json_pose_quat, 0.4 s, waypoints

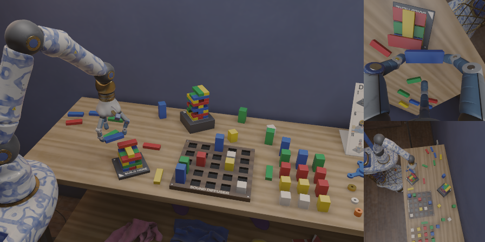R 404 -198 133, -1 0 -100, -26 97 1, 81, tips 0 -50 147, 43 26 147, -39 23 147. Base. Camera -642 -711 915, 82 18 -54, 22 -98 0
{"arm": {"position": [0.404, -0.198, 0.133], "rotation": [0.004, 0.129, -0.992, -0.003], "gripper": 0.081, "thumb": [0.000, -0.050, 0.147], "index": [0.043, 0.026, 0.147], "middle": [-0.039, 0.023, 0.147]}, "base": [0.000, 0.000, 0.000]}

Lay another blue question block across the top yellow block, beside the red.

{"arm": {"position": [0.398, -0.259, 0.128], "rotation": [0.005, 0.049, -0.999, -0.002], "gripper": 0.079, "thumb": [0.000, -0.048, 0.147], "index": [0.042, 0.023, 0.147], "middle": [-0.041, 0.023, 0.147]}}
